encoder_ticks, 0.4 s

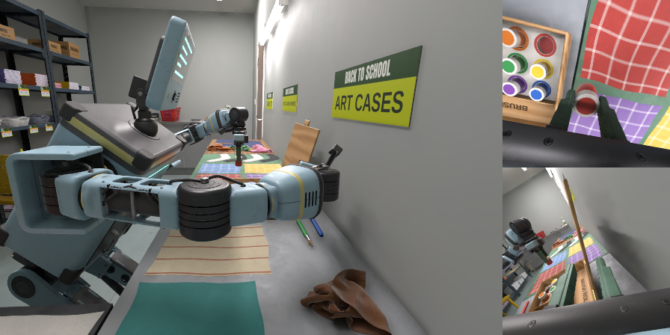R joints 126 22 -91 61 -1 49 -73, 668 32 204, 3 100 -4, 96 -4 -27, 30. L joints 151 84 -92 114 103 -111 39, 401 449 143, 0 0 -100, -10 100 0, 34. Torso joints 274. Base. Camera 502 -789 398, -3 97 -23, 100 3 2
3483,2297,1009,2747,2033,2603,1215,30,3768,2999,1001,3350,3218,790,2488,34,274,0,0,2048

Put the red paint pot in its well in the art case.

3481,2297,1009,2746,2033,2603,1213,30,3794,2963,970,3495,3278,846,2670,31,276,0,0,2048
